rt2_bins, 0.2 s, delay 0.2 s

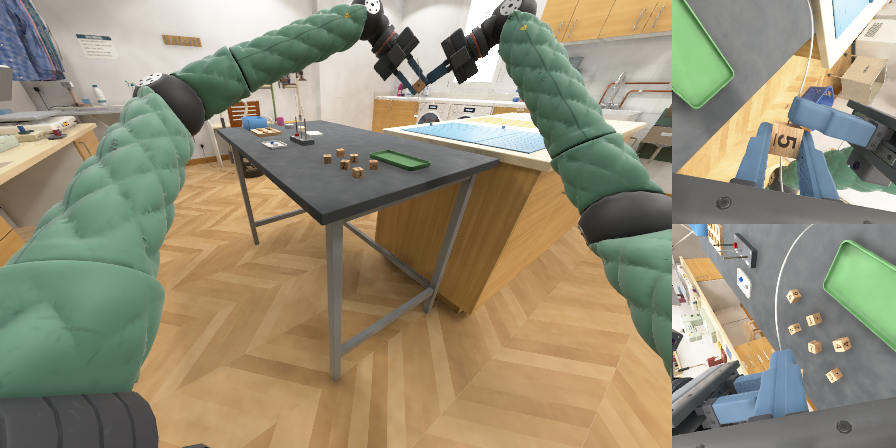R 928 103 1112, 0 81 -59, 11 -58 -80, 0. L 898 113 1108, 21 -70 -68, 12 -67 73, 24. Camera 145 37 1108, 78 33 -53, 39 -92 0

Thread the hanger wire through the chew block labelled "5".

0 134 129 114 128 128 128 255 134 129 114 128 128 128 255
